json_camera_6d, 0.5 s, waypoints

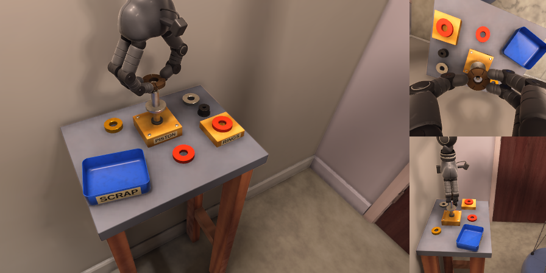R -105 -112 590, -5 71 70, -69 48 -54, 35, tips 0 -30 160, 15 27 160, -15 28 160. Camera 476, 5 -71 -70
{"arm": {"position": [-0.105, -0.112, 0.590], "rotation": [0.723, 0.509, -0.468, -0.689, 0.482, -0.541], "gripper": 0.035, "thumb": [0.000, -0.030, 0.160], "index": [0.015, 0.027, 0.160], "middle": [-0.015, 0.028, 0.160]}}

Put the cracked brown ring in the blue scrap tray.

{"arm": {"position": [-0.116, -0.105, 0.554], "rotation": [0.723, 0.507, -0.470, -0.690, 0.483, -0.540], "gripper": 0.020, "thumb": [0.000, -0.012, 0.151], "index": [0.015, 0.013, 0.154], "middle": [-0.015, 0.013, 0.154]}}
